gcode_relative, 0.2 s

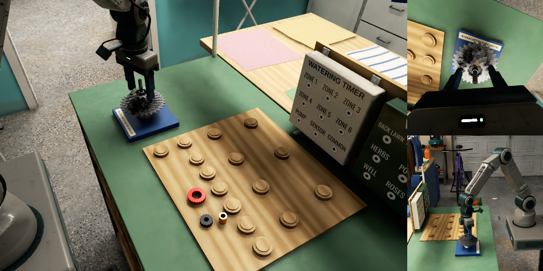R 459 244 969, 0 1 -100, -36 93 0, 63. Base. Camera 230 -464 1461, 39 63 -67, 86 -51 1

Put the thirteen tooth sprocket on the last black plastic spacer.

G91 G1 X0.0 Y0.1 Z2.4
